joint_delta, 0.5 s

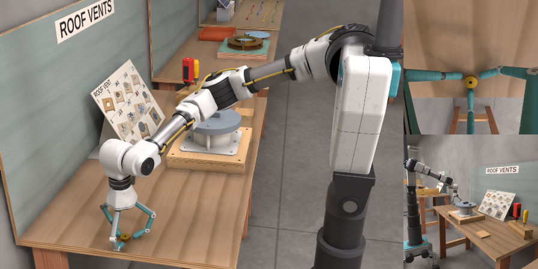R joints 66 11 -94 77 68 -77 -83, 584 41 -17, 0 0 -100, -88 47 0, 42, tips 0 -27 168, 24 13 168, -24 14 168. Torso joints 475. Base. Camera 134 1033 850, 20 -88 -43, -97 -23 0

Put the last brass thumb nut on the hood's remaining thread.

R500500500500499501500480t500508498i492496498m508496498 B500500500
